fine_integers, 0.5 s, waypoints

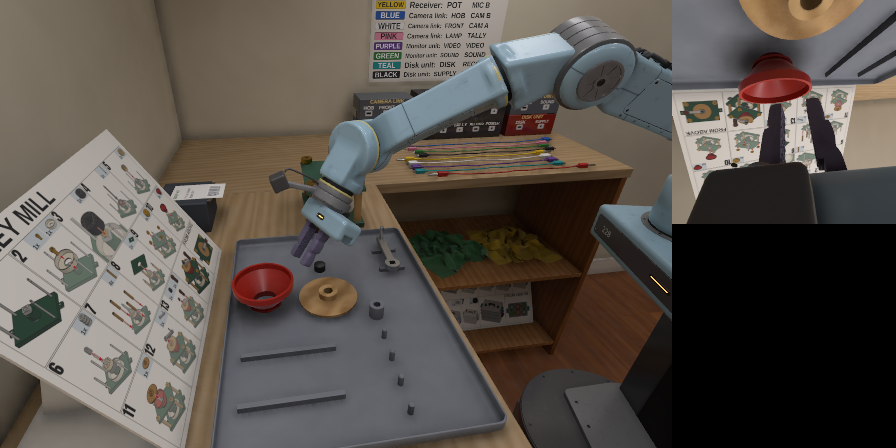R 814 204 98, 47 39 -79, -64 77 0, 20. Camera 710 713 451, 8 -86 -50, -100 -9 0
81373,20366,9799,-8454,23647,2928,2001

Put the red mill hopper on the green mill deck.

82627,24238,8633,-8596,22673,3399,2001
